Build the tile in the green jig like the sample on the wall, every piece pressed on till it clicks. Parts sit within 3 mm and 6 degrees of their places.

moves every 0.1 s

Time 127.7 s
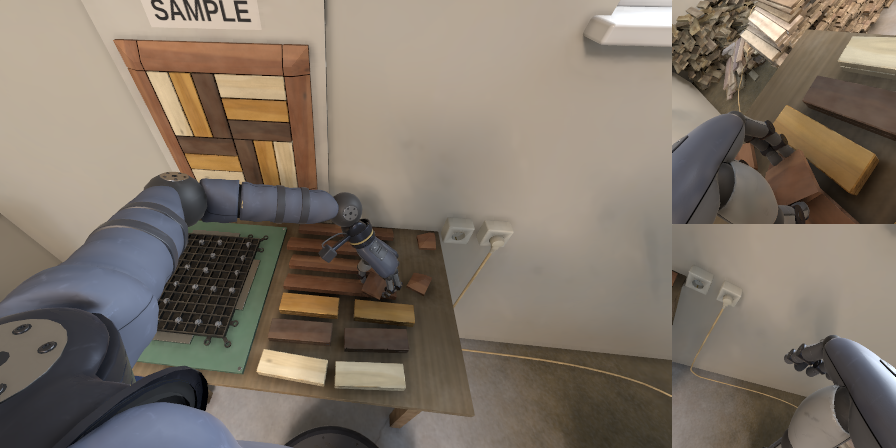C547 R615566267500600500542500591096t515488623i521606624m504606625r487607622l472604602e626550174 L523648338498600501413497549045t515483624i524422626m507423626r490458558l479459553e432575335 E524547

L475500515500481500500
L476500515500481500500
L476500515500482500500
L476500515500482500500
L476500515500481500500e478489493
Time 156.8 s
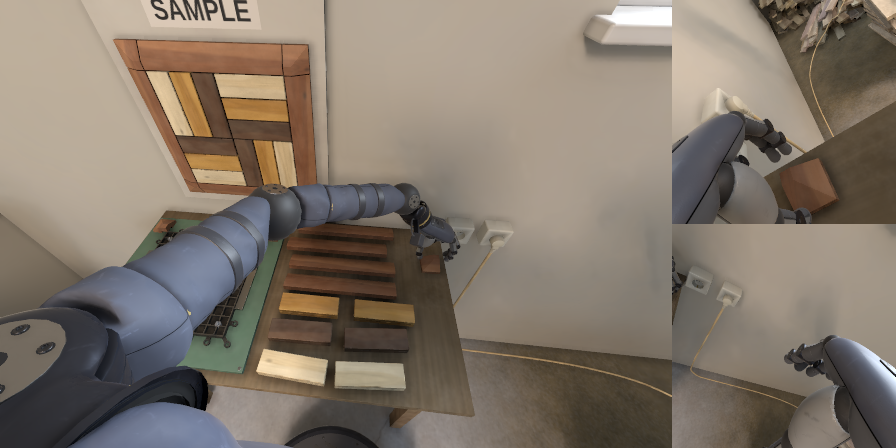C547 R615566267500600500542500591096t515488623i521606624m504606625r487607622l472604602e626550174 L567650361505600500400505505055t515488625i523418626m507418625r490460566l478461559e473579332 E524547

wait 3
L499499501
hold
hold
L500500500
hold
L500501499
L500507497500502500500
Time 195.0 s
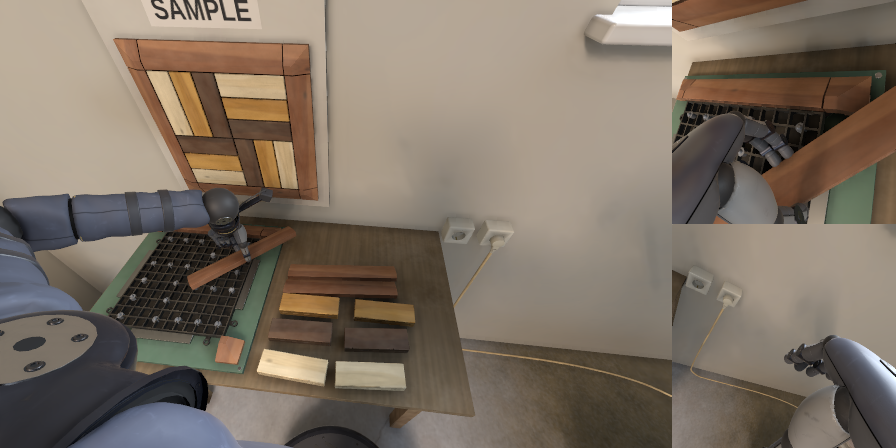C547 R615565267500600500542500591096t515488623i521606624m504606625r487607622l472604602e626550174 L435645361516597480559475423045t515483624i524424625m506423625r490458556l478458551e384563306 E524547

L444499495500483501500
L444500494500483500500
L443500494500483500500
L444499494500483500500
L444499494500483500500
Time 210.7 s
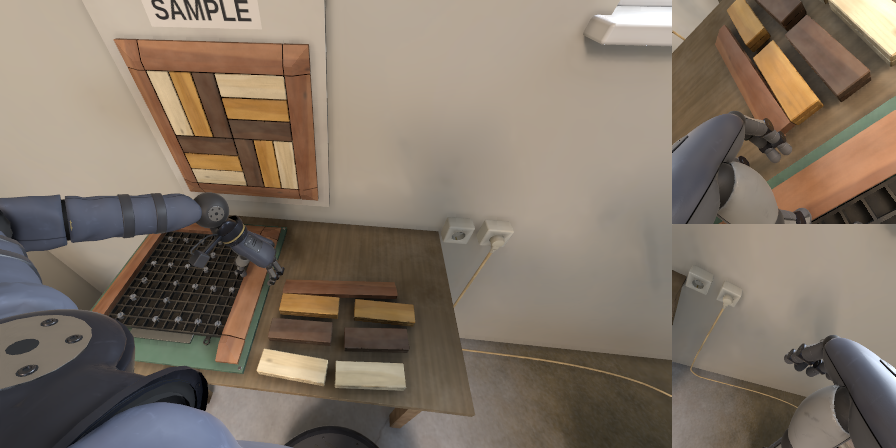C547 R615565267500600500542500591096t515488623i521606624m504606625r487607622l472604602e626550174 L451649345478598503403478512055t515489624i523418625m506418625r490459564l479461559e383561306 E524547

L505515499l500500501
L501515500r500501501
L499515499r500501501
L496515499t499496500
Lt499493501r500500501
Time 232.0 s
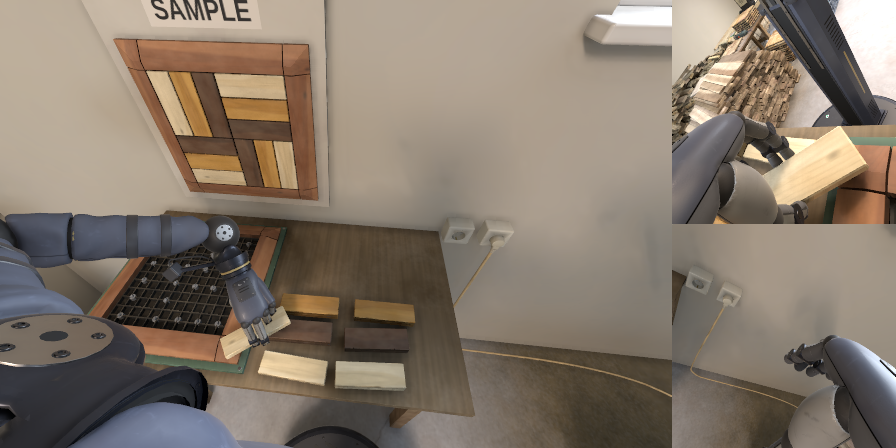C547 R615565267500600500542500591096t515488623i521606624m504606625r487607622l472604602e626550174 L455645310506599491446511583041t515482624i524426625m507426625r490458556l478459551e382564303 E524547

L483500512499482499500
L483500512499482498500
L482500512498483498500
L482500513498483498500
L482500513499482499500
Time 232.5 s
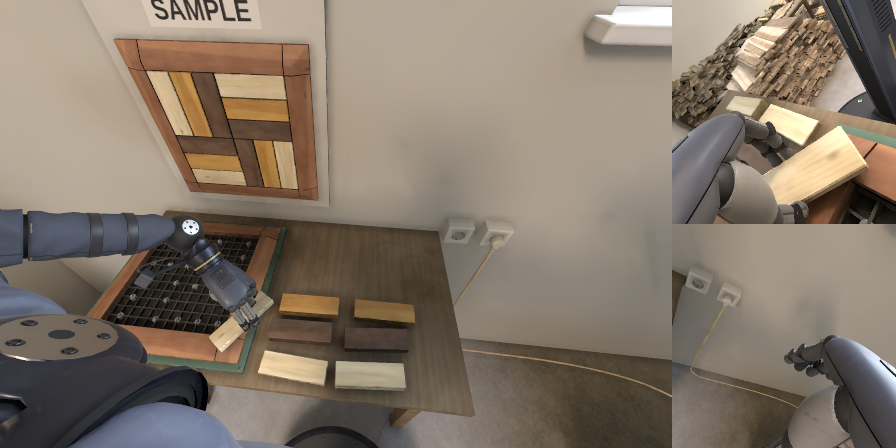C547 R615565267500600500542500591096t515488623i521606624m504606625r487607622l472604602e626550174 L446645317512599491422515561041t515482624i524426625m507426625r490458556l478459551e377556297 E524547

L482500512499482499500
L482500512499482498500
L481500512499482498500
L482500512500483498500
L482500512500483498500
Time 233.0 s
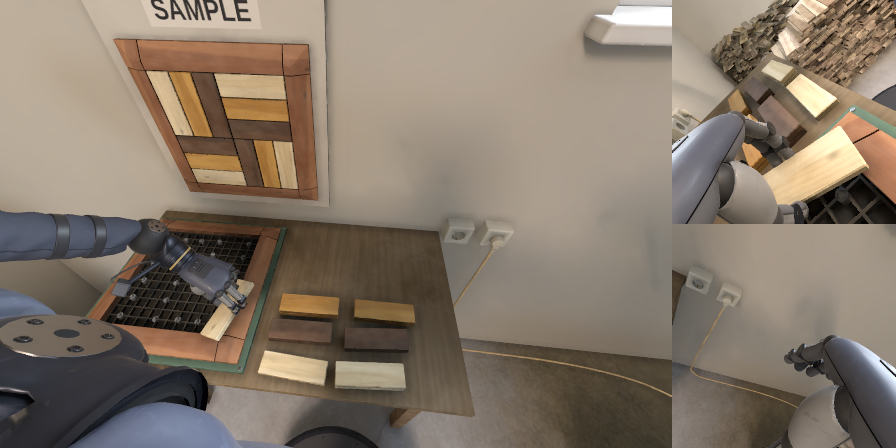C547 R615565267500600500542500591096t515488623i521606624m504606625r487607622l472604602e626550174 L437645324518598494407519531041t515482624i524426625m507426625r490458556l478459551e375548292 E524547

L483500511500484498500
L487500509500487499500
L491500506500491499500
L495500503500495500500
hold
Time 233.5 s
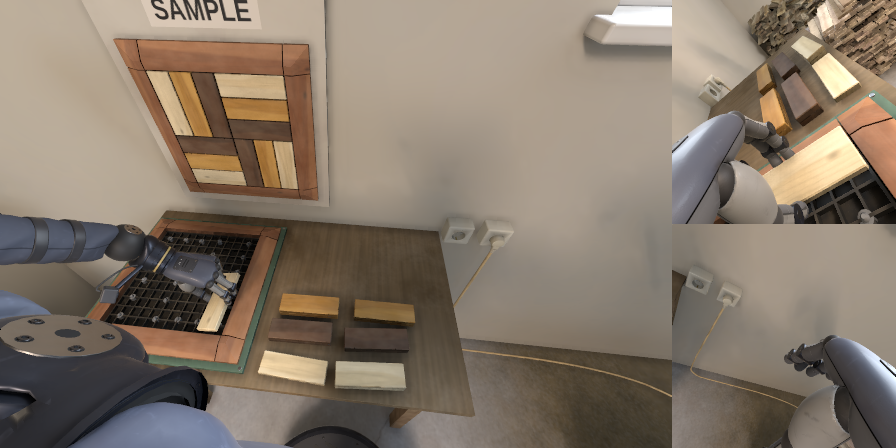C547 R615565267500600500542500591096t515488623i521606624m504606625r487607622l472604602e626550174 L430645329521598498403521511041t515482624i524426625m507426625r490458556l478459551e374545289 E524547

hold
Lt504470492m499515496r500499499
hold
L501503500
L501510500500499500500
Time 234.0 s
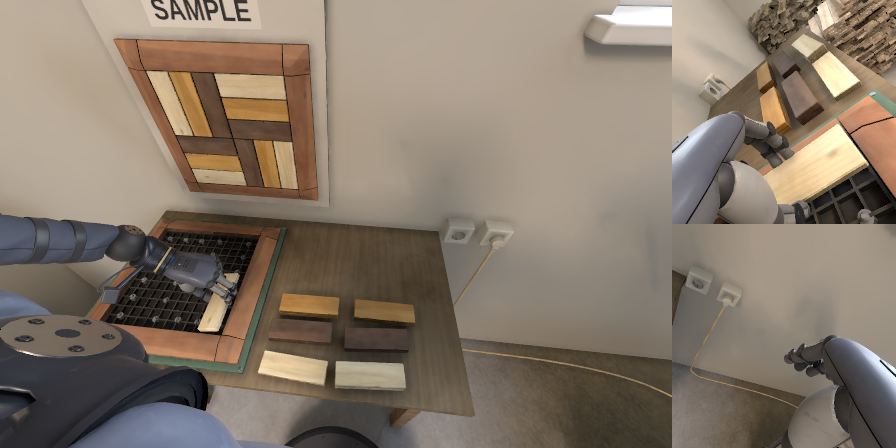C547 R615565267500600500542500591096t515488623i521606624m504606625r487607622l472604602e626550174 L431646329521598498403521511041t516482625i524426625m506427625r490457556l478459551e374545290 E524547

L501513500
L501511500
L500507501500500500500t501484497i499508499m500507498
L500503500t499500500i500501500m500501500
Lt500502500i500499500m500499500
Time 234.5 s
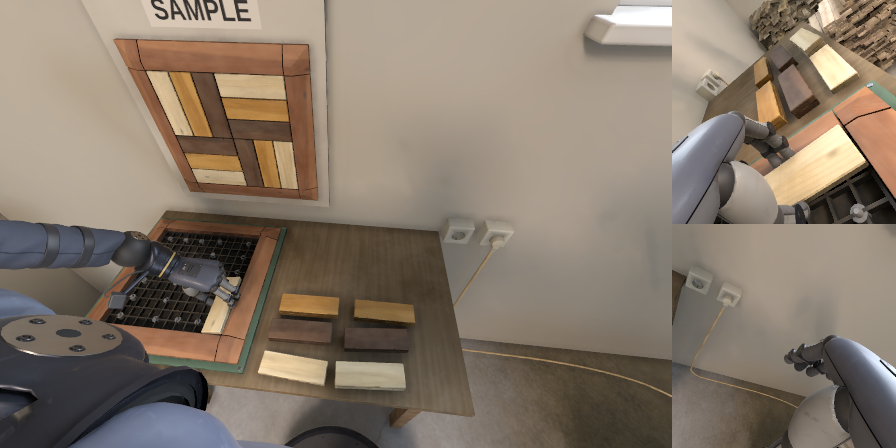C547 R615566267500600500542500591096t515488623i521606624m504606625r487607622l472604602e626550174 L431650329521598498403521510043t516484625i524425626m506426626r490457556l478459551e374548291 E524547

Lt500502500i500497500m500497500
Lt500503500i500496500m500496500
Lt500505500i500495500m500495500r500501502l500501502
Li500497500r500502506l501503503
Lt499505500r500502506l501502505
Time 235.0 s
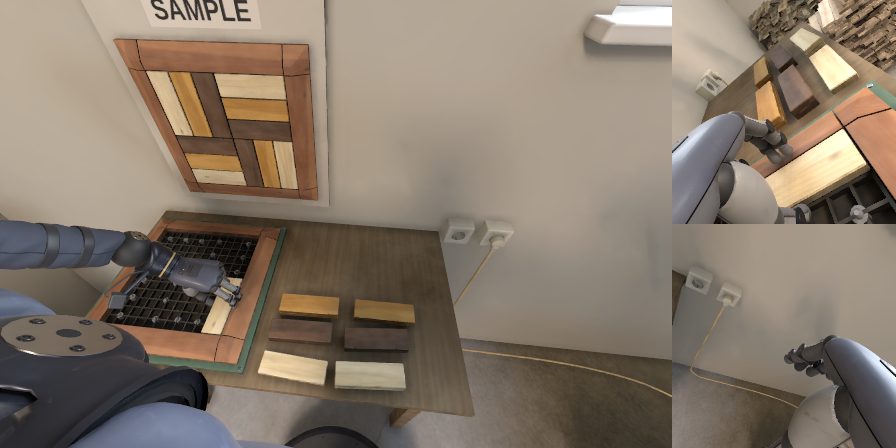C547 R615566267500600500542500591096t515488623i521606624m504606625r487607622l472604602e626550174 L431650329521598498403521510051t516486624i524420626m506420626r490459560l478461554e374548291 E524547

Lr500503504
Lr500500504l500500503
L501496500r500499503
L504486500r500499503l500500502
L512483499t499500500
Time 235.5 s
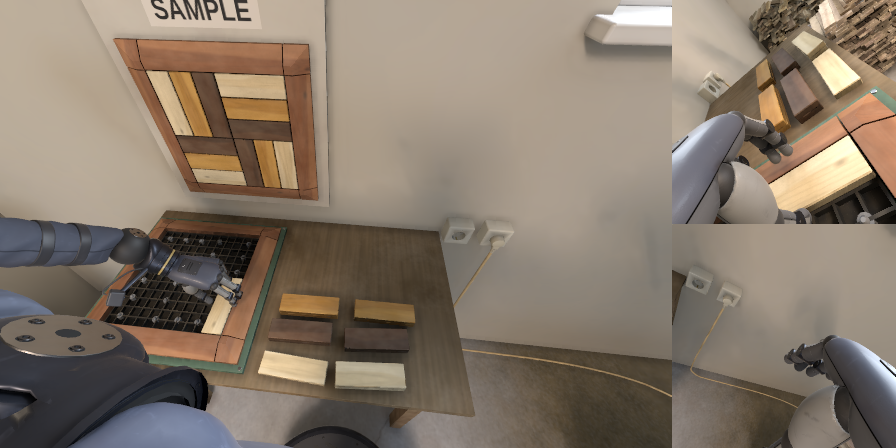C547 R615565267500600500542500591096t515488623i521606624m504606625r487607622l472604602e626550174 L432647328521598498403521510054t515489624i524420626m506419626r490459565l478461558e374547290 E524547

L523490497t500498500l501500502
L524501497
L513510499
L502514500
L499515500
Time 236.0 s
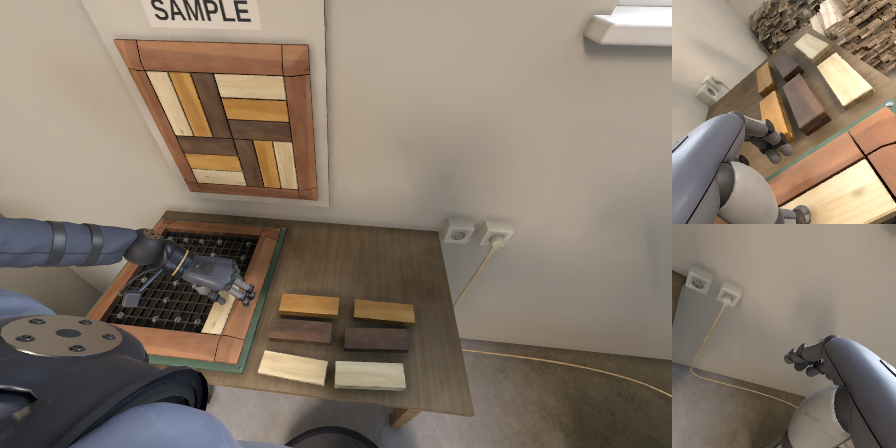C547 R615566267500600500542500591096t515488623i521606624m504606625r487607622l472604602e626550174 L439648328520598498403520510051t516486624i524420626m506419626r490460566l479461559e374548292 E524547

L500517499
L501517499
hold
Lt500503502
hold
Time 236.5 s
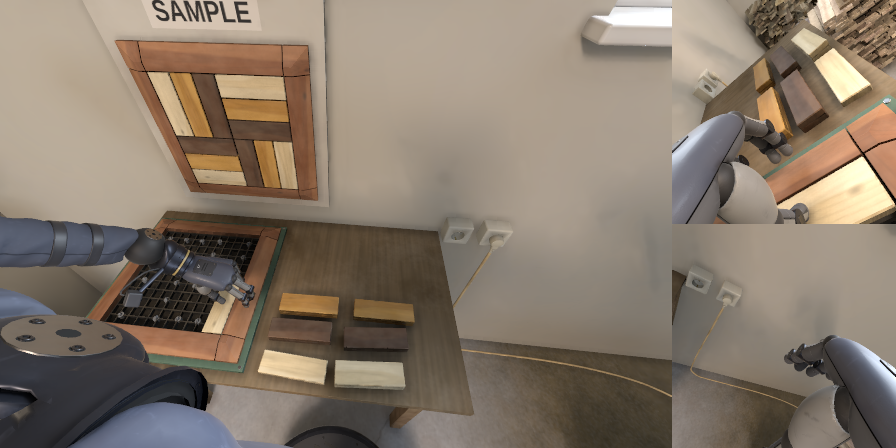C547 R615566267500600500542500591096t515488623i521606624m504606625r487607622l472604602e626550175 L438648329517598499402517510050t515484623i524420626m506419626r490460566l479461559e374549293 E524547

L501510499t499505502i500499500m500500499
L501499499
L508492506499500496500t500506502
L520489516500499498500t501505501
L532491524500499501500t501499500
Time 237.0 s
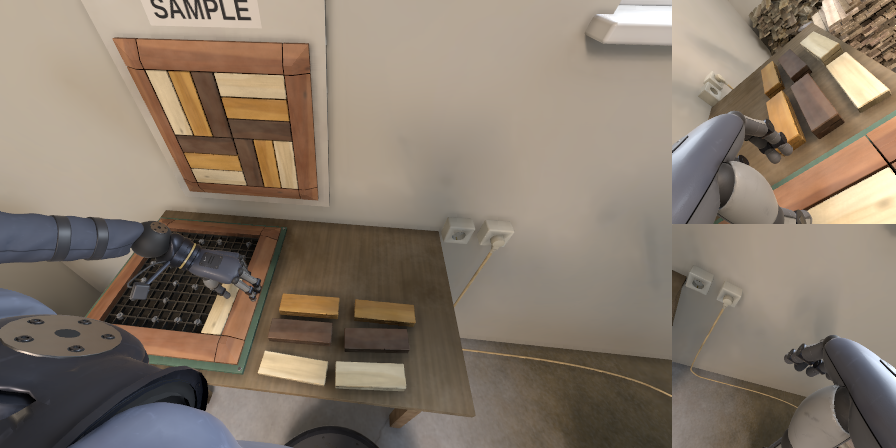C547 R615565267500600500542500591096t515488623i521606624m504606625r487607622l472604602e627550174 L445645332519598498402519509056t515490626i524419626m506419625r490460566l479461559e375549292 E524547

L540495529500499503500t501497499
L542498528500495504500
L538500521500488504500t500499499
L531500512500483504500
L524499504500481503500
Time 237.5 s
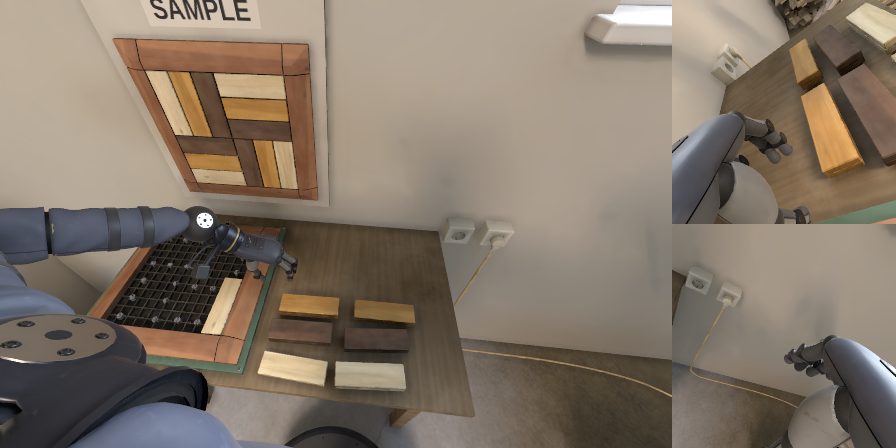C547 R615565267500600500542500591096t515488623i521606624m504606625r487607622l472604602e626550174 L464644342511599500401511491053t515487624i524419626m506419625r490460566l479461559e380561300 E524547

L518499499501481502500
L515500496500482502500
L513500496500483501500
L512500496500484501500
L510500495499484501500
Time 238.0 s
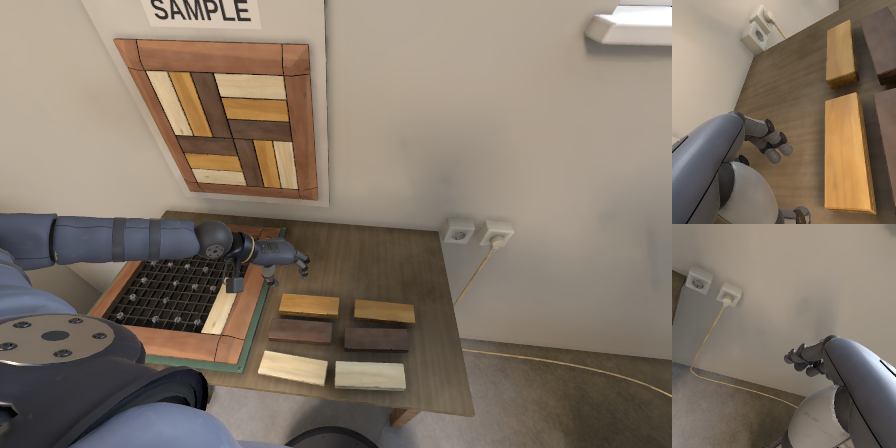C547 R615565267500600500542500591096t515488623i521606624m504606625r487607622l472604602e626550174 L471644341508600503408508461053t515487624i524419626m506419625r490460566l479461559e380562301 E524547

L510500494499482501500
L510500494499481501500
L510500494500481501500
L509500494500481501500
L509500494500481501500
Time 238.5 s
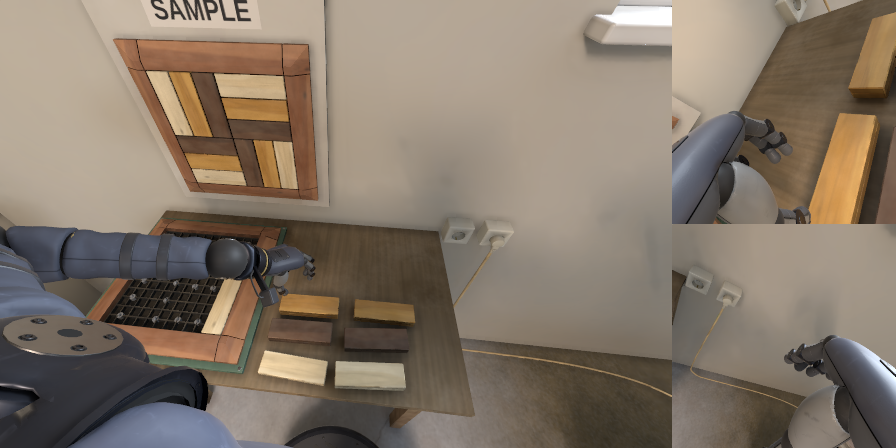C547 R615565267500600500542500591096t515488623i521606624m504606625r487607622l472604602e626550174 L476644337505600504427506432053t515487624i524419626m506419625r490460566l479461559e382568302 E524547

L509500493499481501500e510517507
L509500492499481501500
L509500493499481500500
L509501492499481500500
L509501493499482501500
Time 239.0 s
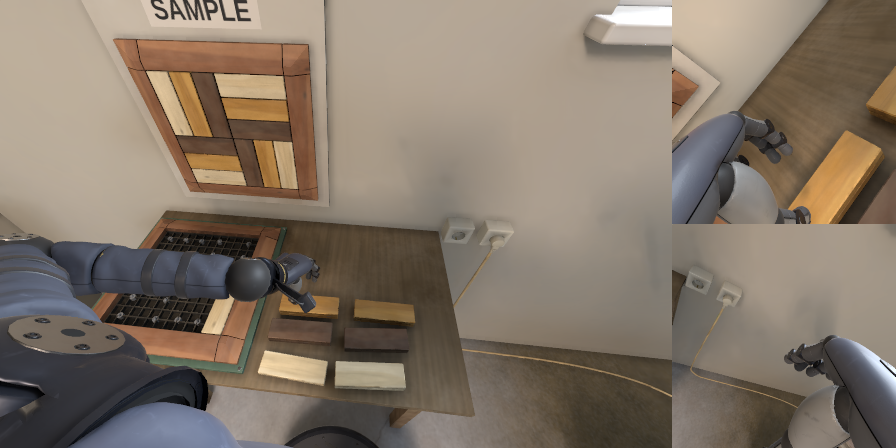C547 R615565267500600500542500591096t515488623i521606624m504606625r487607622l472604602e626550174 L481644333503600504455505411053t515487624i524419626m506419625r490460566l479461559e388579305 E524547

L509502492499482501500
L509503492499481501500
L508504492499481501500
L508506493499483501500
L506510495499488501500
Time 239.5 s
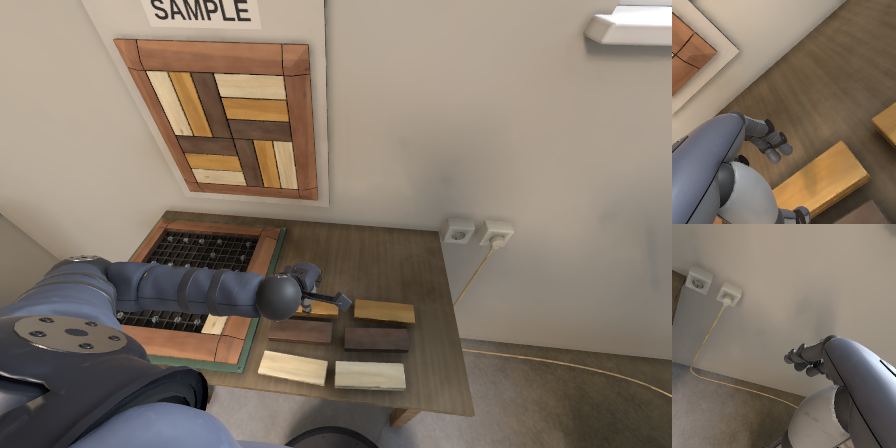C547 R615565267500600500542500591096t515488623i521606624m504606625r487607622l472604602e626550174 L486647329501600502486502401053t515487624i524419626m506419625r490460566l479461559e399594307 E524547

L504512497499492500500
L501508498500496500500
hold
L500500500
hold
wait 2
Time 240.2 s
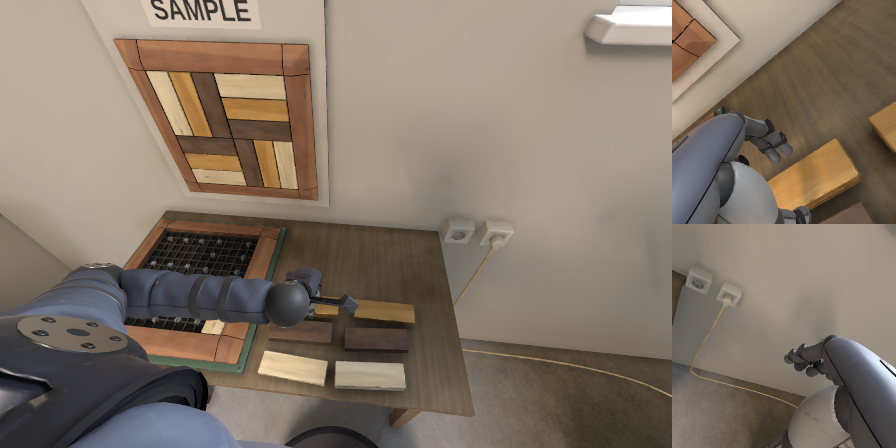C547 R615566267500600500542500591096t515488623i521606624m504606625r487607622l472604602e626550174 L486649328501600502491502400053t515487624i524419626m506419625r490460566l479461559e402598306 E524547

L499500501
hold
hold
hold
L500507501
L499512501500500501500e501500501
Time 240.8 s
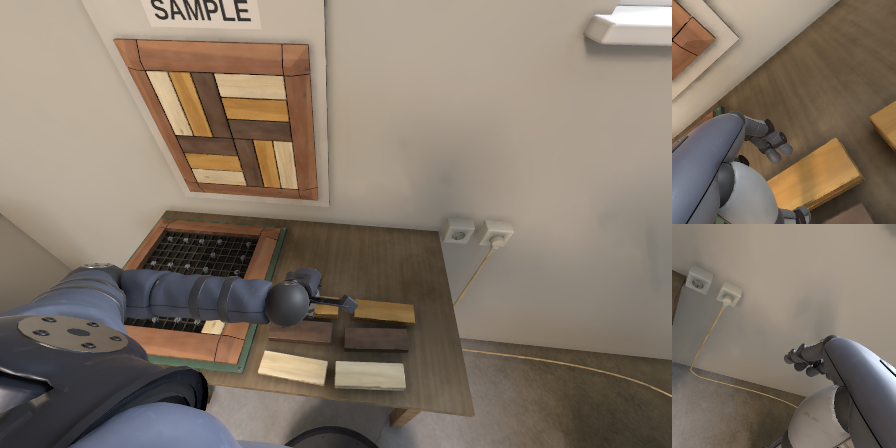C547 R615566267500600500542500591096t515488623i521606624m504606625r487607622l472604602e626550174 L486651329501600502491502400053t515487624i524419626m506419625r490460566l479461559e402598306 E524547

L499513501
L500509501
L500506499
hold
hold
Lt500496500i500504500m500504500
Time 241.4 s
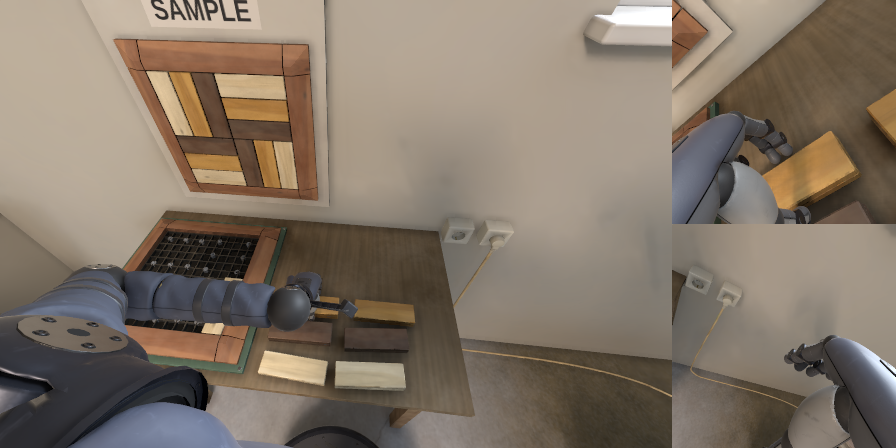C547 R615566267500600500542500591096t515488623i521606624m504606625r487607622l472604602e626550174 L486655329500600502491502400053t515487624i524419626m506419625r490460566l479461559e403599306 E524547

Lt500488500i500512500m500512500
Lt500488500i500512500
L500500500t500499500i500500499m500499500
Lt501488497i499503498m500502498r500500499l500500499
Lt502476495i498508498m499508497r500500497l500500497
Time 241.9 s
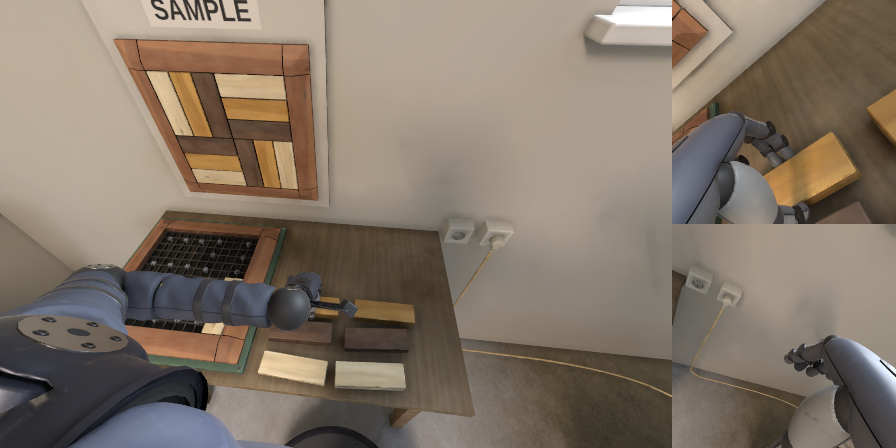C547 R615566267500600500542500591096t515488623i521606624m504606625r487607622l472604602e626550174 L486655329500600502491502400043t515483624i524424625m506424625r490460566l479461559e403599306 E524547

L500499500t502472493i498513498m499512497l501500497
L499489500t502474493m500513496r500500497
L498478500500499500500t502473493i499517497m500516496r500500497l501499497
L491477501499494500500
L482481501498488500500r500500497l500500498
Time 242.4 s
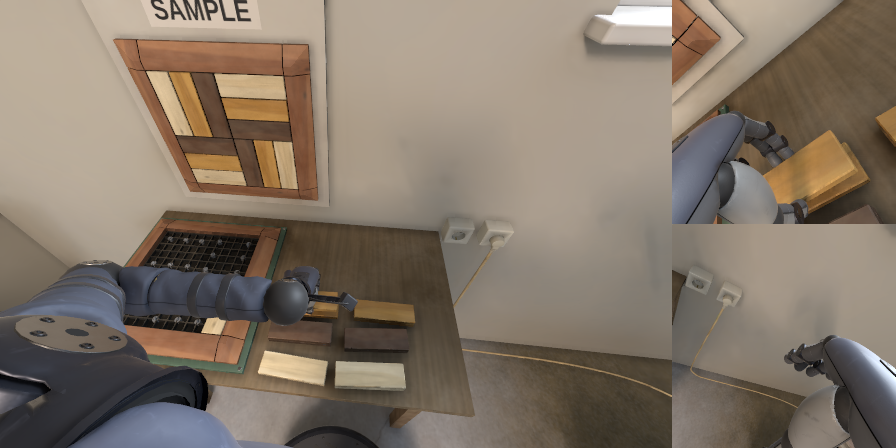C547 R615566267500600500542500591096t515488623i521606624m504606625r487607622l472604602e626550174 L484648329500600502495502400041t515481624i524425625m506425625r490460561l479460555e402597307 E524547

L476489501498484500500t502472492m499514496r500499497l500500498
L473496501498483500500
L472500501497482500500
L472500502497482500500r500499498l500499499
L472500502498482500500
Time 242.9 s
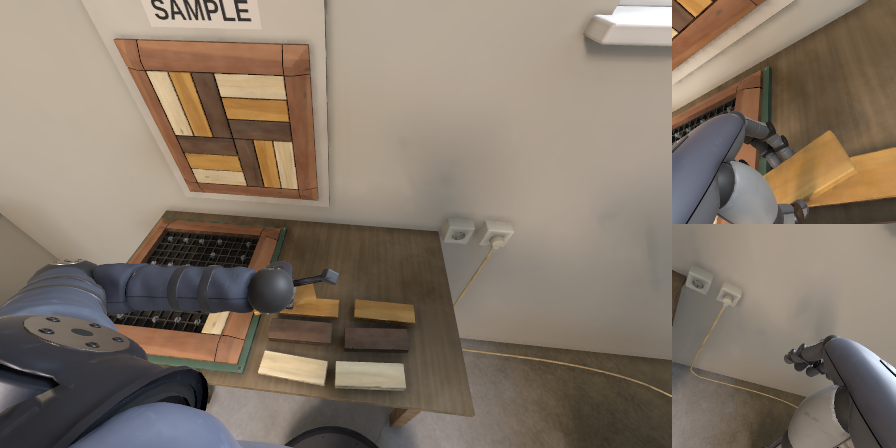C547 R615566267500600500542500591096t515488623i521606624m504606625r487607622l472604602e626550174 L470645330501600497526497404041t515481624i524425625m506425625r490459558l479460552e396593304 E524547

L472500501498481500500e487487497
L472500501498481499500r499499499l500499499
L472500502498482499500
L472500501497482499500
L472499501497482499500
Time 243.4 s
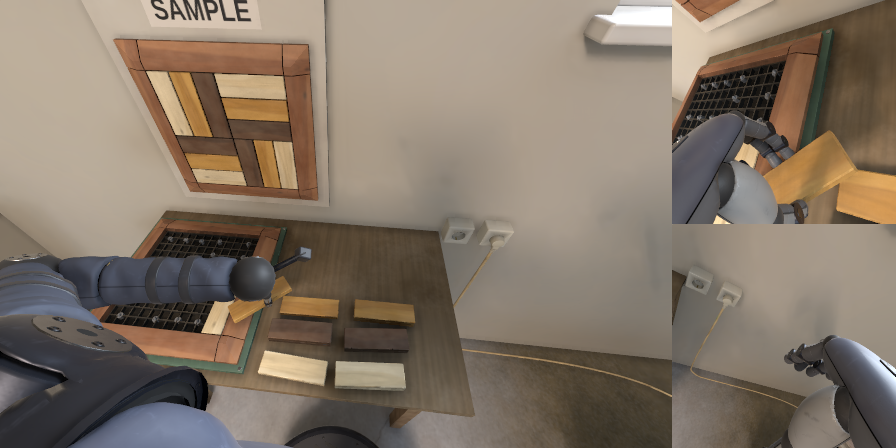C547 R615566267500600500542500591096t515488623i521606624m504606625r487607622l472604602e626550174 L455645331504600494557492418041t515481624i524425625m506425625r490457556l478458551e388585301 E524547

L472499501498482499500
L472500502498481499500
L471500502498481499500
L471500501498482498500
L472499501499482498500
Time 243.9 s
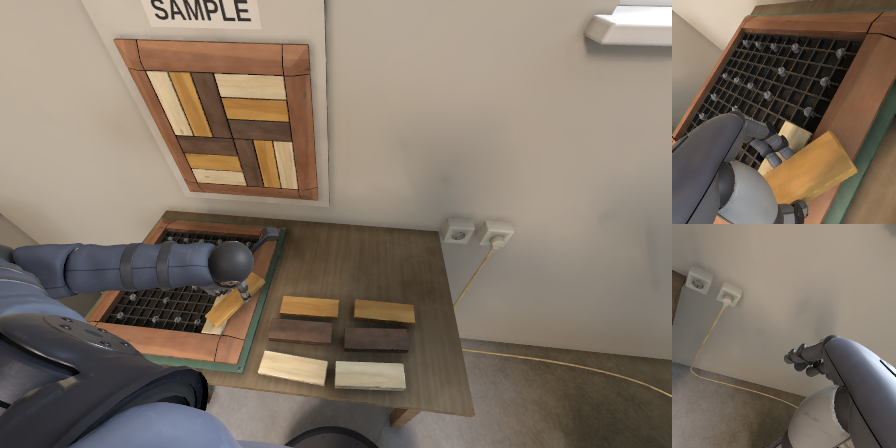C547 R615566267500600500542500591096t515488623i521606624m504606625r487607622l472604602e626550174 L440645331510599492581487443041t515481624i524425625m506425625r490457556l478458551e382574298 E524547

L472499501499482498500
L472500501499482498500
L472500501499482498500
L472500501499482498500t501472492i499515497
L473500500499483498500
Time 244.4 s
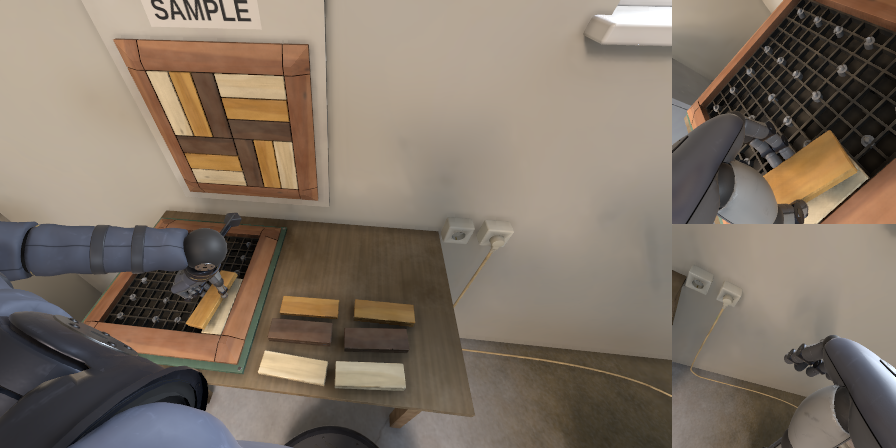C547 R615566267500600500542500591096t515488623i521606624m504606625r487607622l472604602e626550174 L425645332516599495595483474041t515481624i524425625m506425625r490457556l478458551e377559296 E524547

L479499500499487498500
L485499500499491499500
L493499500500495500500
L498500500
L500500500
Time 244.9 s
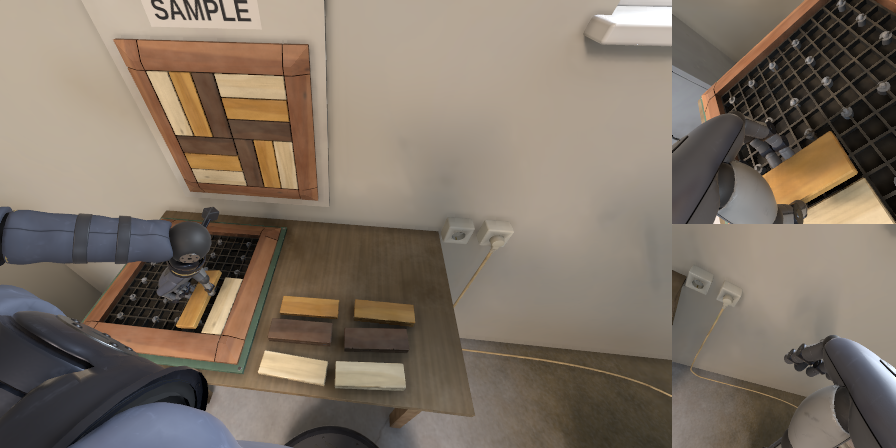C547 R615566267500600500542500591096t515488623i521606624m504606625r487607622l472604602e626550174 L418645332518598497598481489041t514481624i524425625m506425625r490457556l478458551e376552295 E524547

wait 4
L500500499
hold
hold
hold
L501506499500499499500
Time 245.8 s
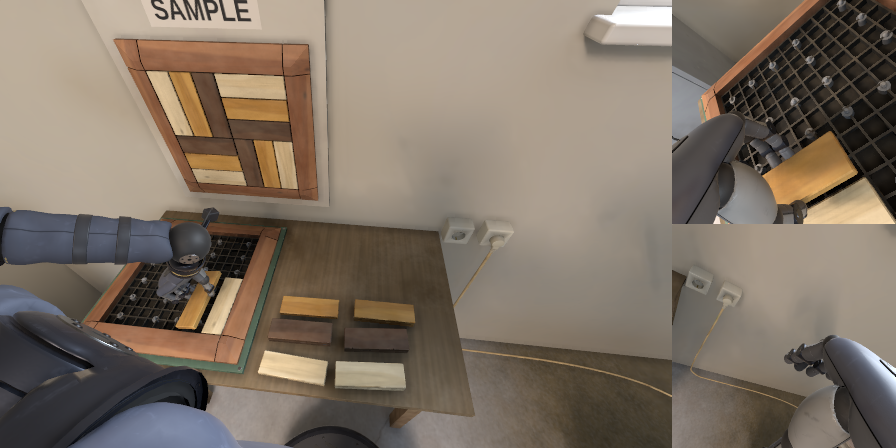C547 R615566267500600500542500591096t515488623i521606624m504606625r487607622l472604602e626550174 L418645332518598497598481489041t514481624i524425625m506425625r490457556l478458551e376552295 E524547

L501511499500498499500
L500511499
L500507500
L500506500
L500505500t502478495i498511498m500511497
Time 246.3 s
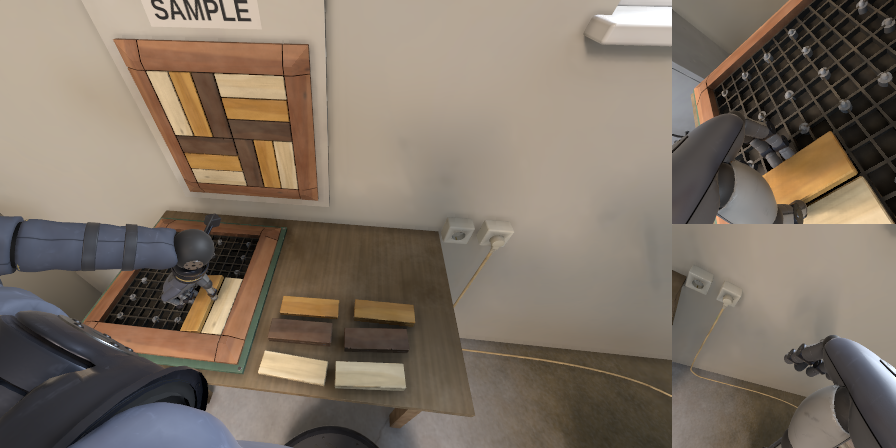C547 R615566267500600500542500591096t515488623i521606624m504606625r487607622l472604602e626550174 L419650332519598497598481490041t514481624i524425625m506425625r490457556l478458551e377556296 E524547

Lt501493499i499504499m500504499
Lt500501500i500499500m500499500
Lt500502500i501498500m500497500
Lt500502500i501497500m500496500
Lt500503500i500496500m500496500
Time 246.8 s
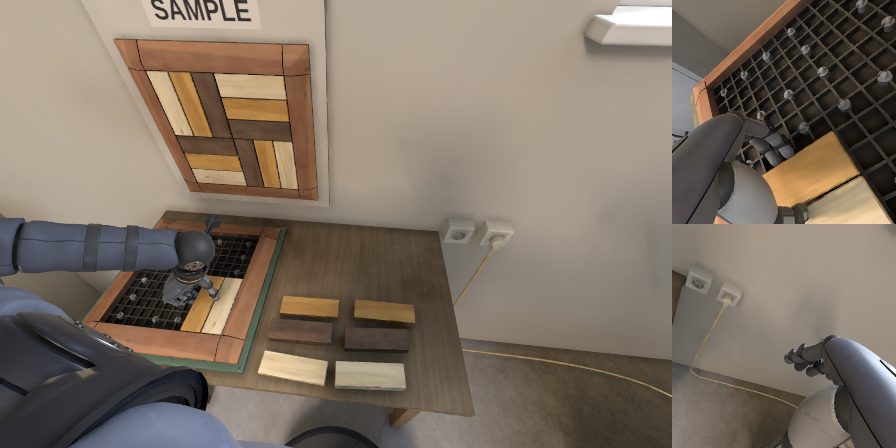C547 R615566267500600500542500591096t515488623i521606624m504606625r487607622l472604602e626550174 L419651332519598497598481490047t515484624i524422625m506421625r490457556l478458551e377556296 E524547

Lt500504500r500501502l500500503
Lr500502506l500501503
L500499500t500501500r500500505l501502506
L503491499r500500503l501501503
L508483497r500500502l500500503
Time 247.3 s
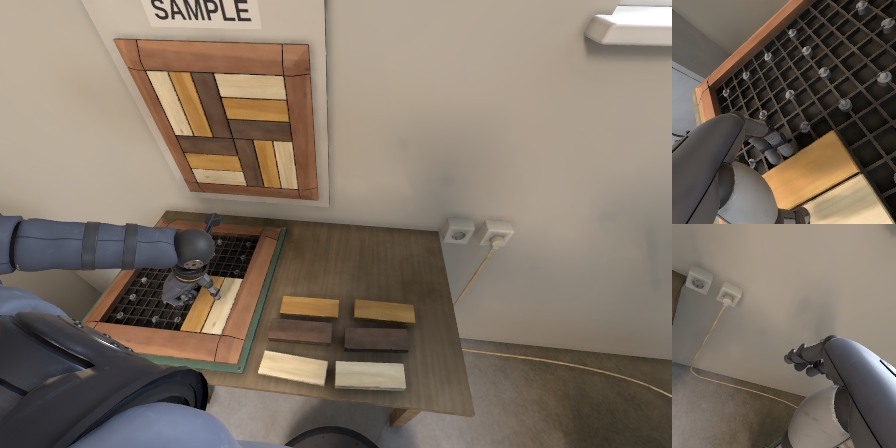C547 R615566267500600500542500591096t515488623i521606624m504606625r487607622l472604602e626550174 L420648331519598497598481490052t514487624i524420625m506420625r490459562l479460556e377555296 E524547

L517486494r500500502l500500502
L524495491r500500502
L518506493r500500502
L507514498l501500501
L500516500
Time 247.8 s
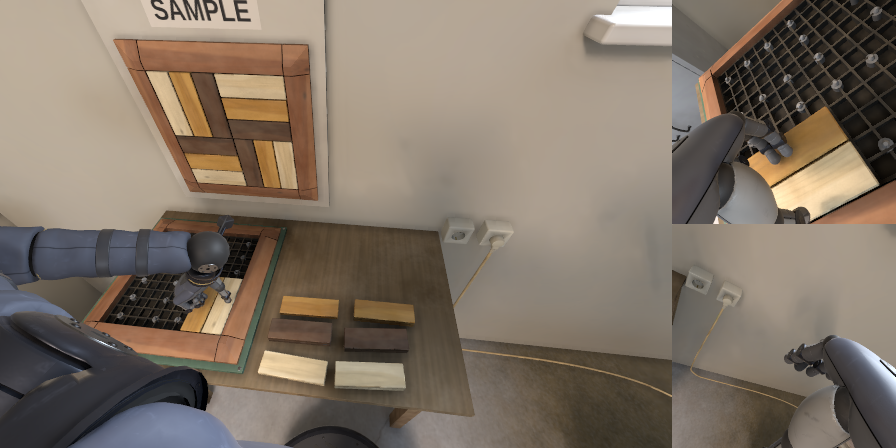C547 R615566267500600500542500591096t515488623i521606624m504606625r487607622l472604602e626550174 L427648329518598498598482490051t514487624i523421625m506421625r490459565l479460559e378563297 E524547

L500516499r500501501l500501501
L501516499m501498501l500501501
Li500496501r500501501
L502515499i500495502m501496502
Li500494502m501495502
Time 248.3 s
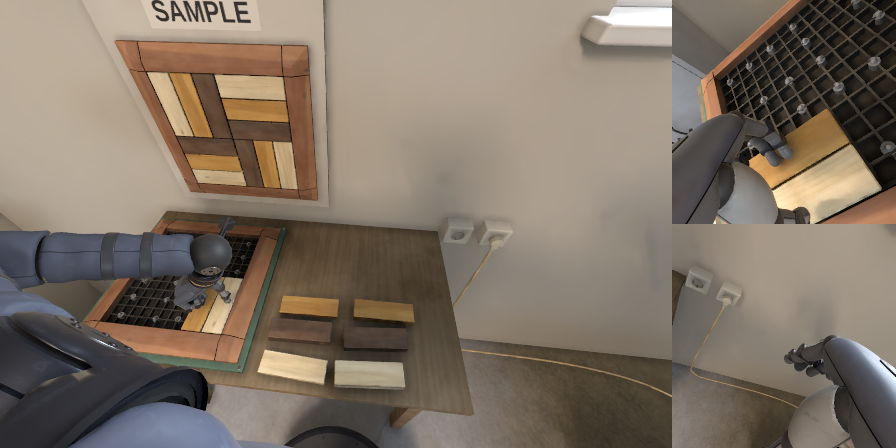C547 R615566267500600500542500591096t515488623i521606624m504606625r487607622l472604602e625550175 L426649330516599500598485490049t514487624i523424624m506423624r490460566l478461560e378565297 E524547

L502513499i500492502m501493502
L502503499i501491502m501492502
L504494499498501496500i501491502
L512490501499506498500i500493501m501494501
L525490502500511500500i500499500m500499500
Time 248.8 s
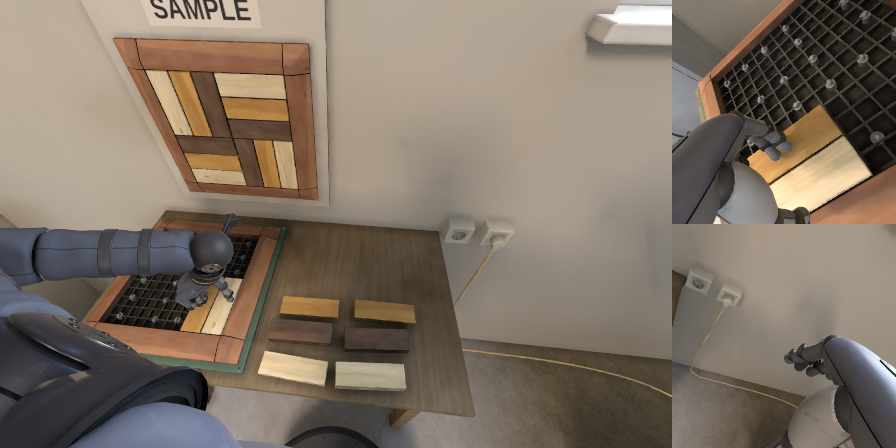C547 R615565267500600500542500591096t515488623i521606624m504606625r487607622l472604602e627550173 L431645329517598497597482484057t514487624i524414626m507415626r490460566l478461560e379564296 E524547

L536494501500515501500i499504499m500503499
L541497502500518502500m499504499
L541500504501519502500
L541501504501518502500i500501500e527536514
L541501502501518502500e529531516
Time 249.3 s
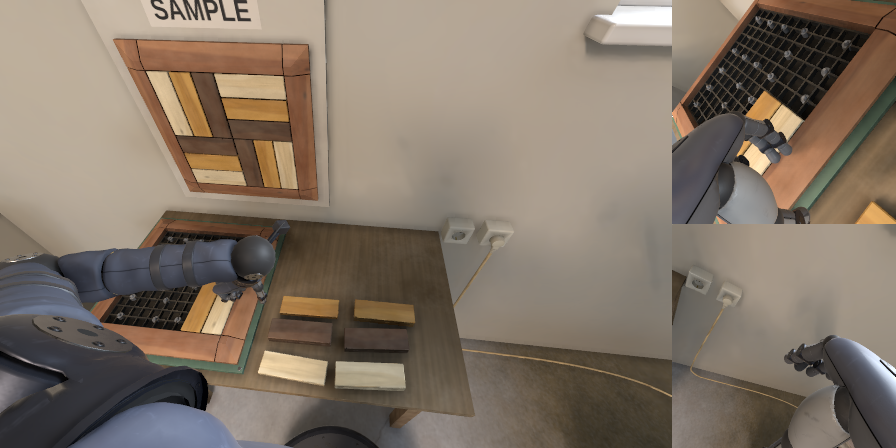C547 R615565267500600500542500591096t515488623i521606624m504606625r487607622l472604602e626550174 L452645330512599493588486454053t514487624i523419625m506419625r490460566l478461560e389586302 E524547

L541500500502518502500e530527516
L541500498502518502500e530517519
L541500497502519502500e530505525
L540500495502519502500e531499528
L539500493502518501500e532498527
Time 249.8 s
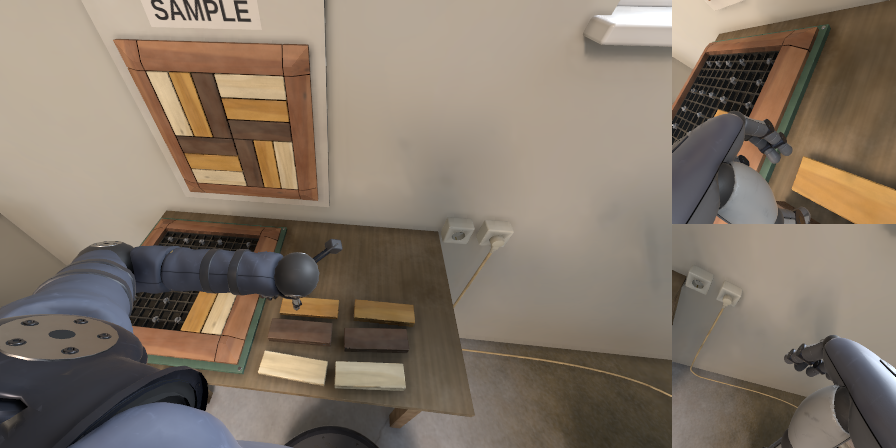C547 R615566267500600500542500591096t515488623i521606624m504606625r487607622l472604602e626550174 L473644328505600494567492426053t514487624i524419626m506419625r490460566l478461560e406593314 E524547

L540500491502518501500e533498525
L540500488501518501500e535499522
L539500486501518501500e536499519
L539500484502519501500e537500516
L539500482502519501500e538501513
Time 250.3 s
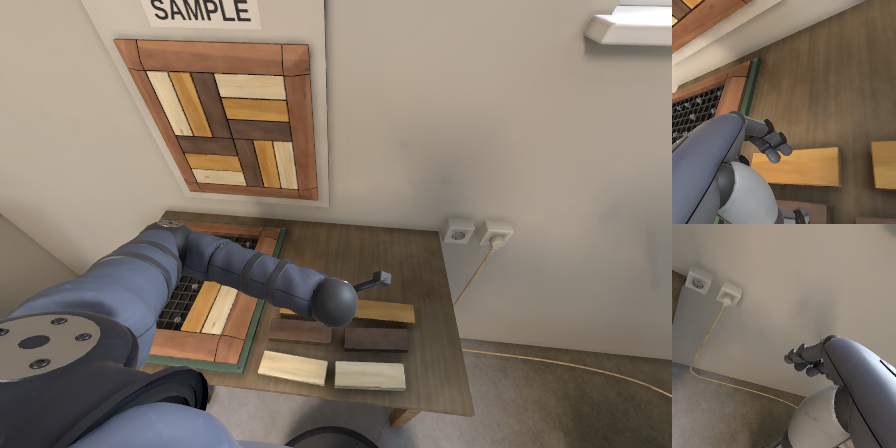C547 R615566267500600500542500591096t515488623i521606624m504606625r487607622l472604602e626550174 L495644321501600496538496407053t514487624i524419626m506419625r490460566l478461560e426593325 E524547

L538500481502518500500e538503509
L538500481503518500500e538504506
L538501480502518500500e538505503
L537502481502518500500e536504501
L534506482502516500500e531504500
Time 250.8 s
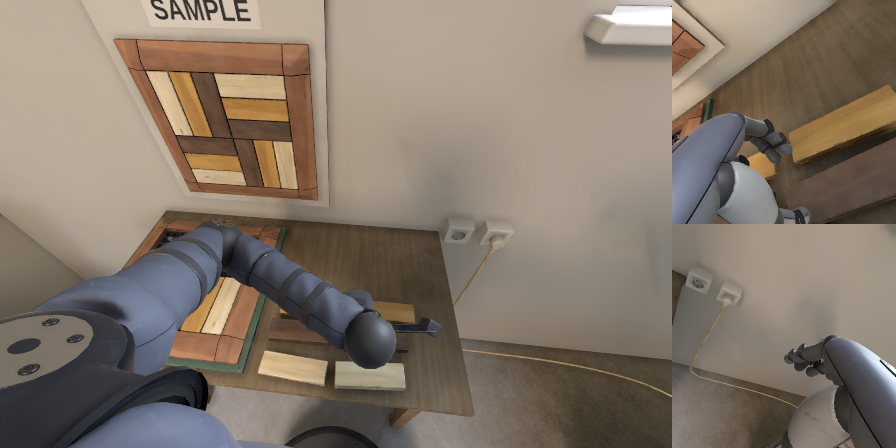C547 R615566267500600500542500591096t515488623i521606624m504606625r487607622l472604602e626550174 L515645311499600501505501400053t514487624i524419626m506419625r490460566l478461560e446595328 E524547

L524510487502512499500
L514514493501507499500
L505510497
hold
hold
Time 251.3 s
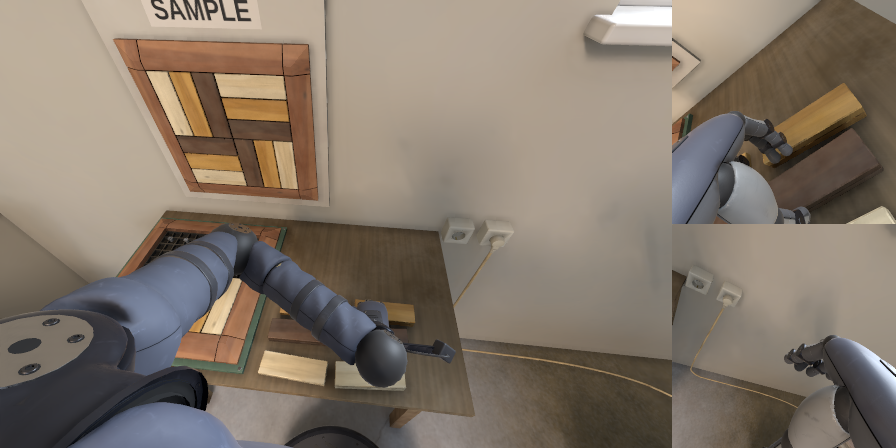C547 R615565267500600500542500591096t515488623i521606624m504606625r487607622l472604602e626550174 L520650308500600502496502400053t514487624i524419626m506419625r490460566l478461560e453597326 E524547

hold
L500506500
L499512500
L499513500
L499510500
L500505500
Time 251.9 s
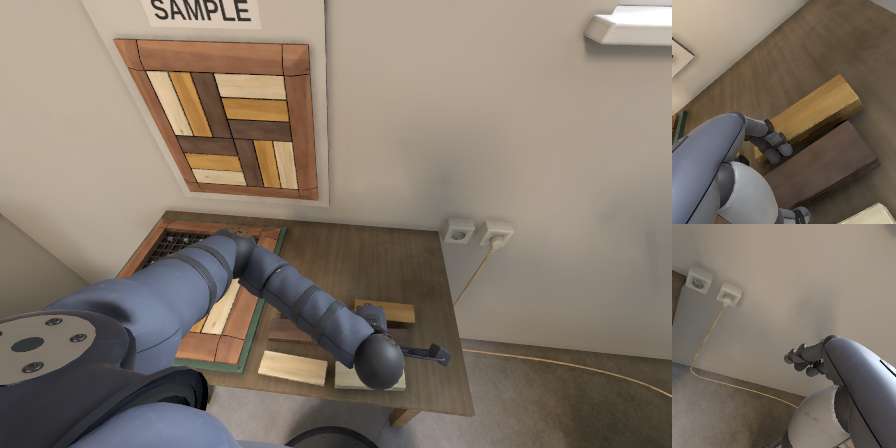C547 R615565267500600500542500591096t515488623i521606624m504606625r487607622l472604602e626550174 L520654308500600502496502400053t514487624i524419626m506419625r490460566l478461560e452599325 E524547

hold
hold
Lt501496500i500504500m500504500
Lt501488500i500512500m500512500
L500500500i500512500m500512500
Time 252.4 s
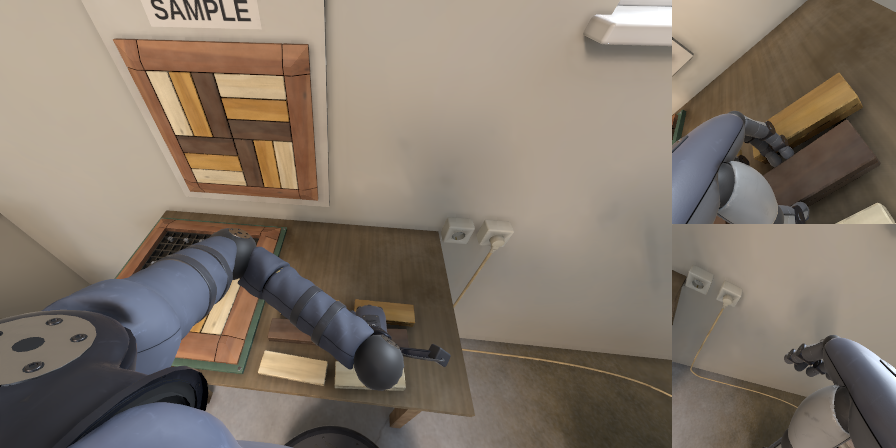C547 R615566267500600500542500591096t515488623i521606624m504606625r487607622l472604602e626550174 L520655308500600502496502400043t515483625i524425626m506425626r490460566l478461560e452599325 E524547

Lt500499500i500500499m500499500
Lt501487497i499503498m500502498r500500498l500499498
Lt502476494i499508498m500507497r500500497l501500497
L500499500t502472493i499513498m500512496r500500497l501499497
L499489500t502475493i499514497m500513496r500500497l501499497
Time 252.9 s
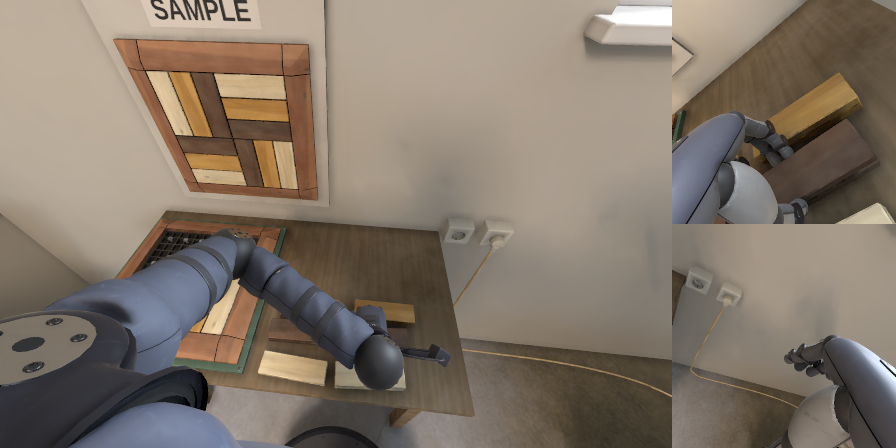C547 R615566267500600500542500591096t515488623i521606624m504606625r487607622l472604602e626550174 L520654308500600502496502400041t515480624i524424625m506424625r490460563l479460557e452599325 E524547

L497479501500499500500t502473493i498517497m499516496r500500497e501491506
L488477508499495501500m499515496r500500497l500500498e493489507
L478481515499491501500r500500497l500500498e480490506
L466489523498487500500e465490504
L458496528498483499500t502471492i499515497r500499497l500499498e456490501
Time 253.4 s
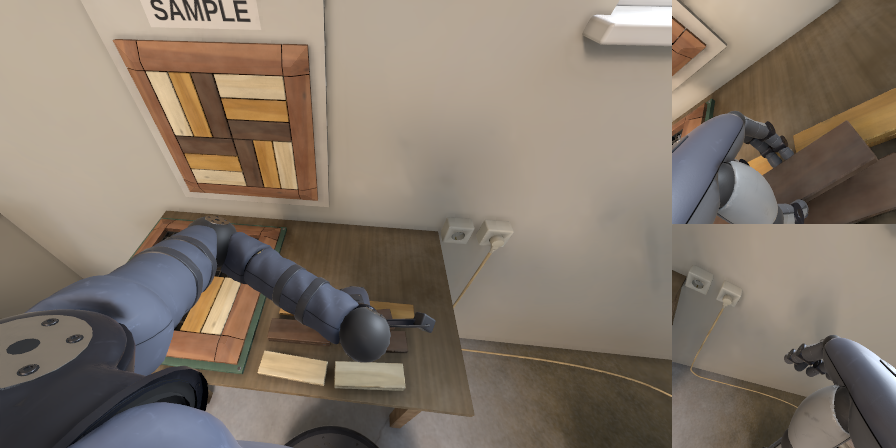C547 R615566267500600500542500591096t515488623i521606624m504606625r487607622l472604602e626550174 L509645315500600499512500401041t515481624i523425625m506425625r490460559l479460553e443594328 E524547

L454500530498482499500e452489498
L454500530498482500500e453487496
L454500528498482500500r500499499l500499498e454486493
L454499526498482499500e455483491
L453499522498482499500
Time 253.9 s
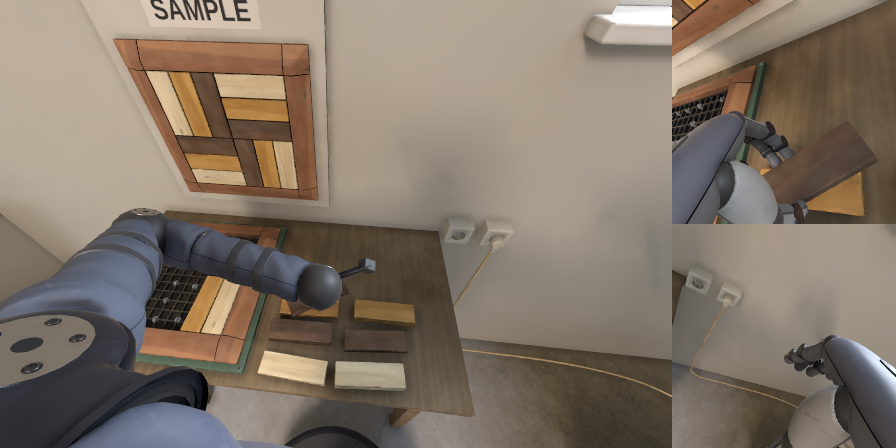C547 R615566267500600500542500591096t515488623i521606624m504606625r487607622l472604602e626550174 L484645330502600496544495410041t515481624i523425625m506425625r490458556l478458551e418586325 E524547

L452500518498482499500r500498499
L452500514498482499500
L452500510498482499500
L451499506498482499500e464477481
L450500503499482498500e466474479
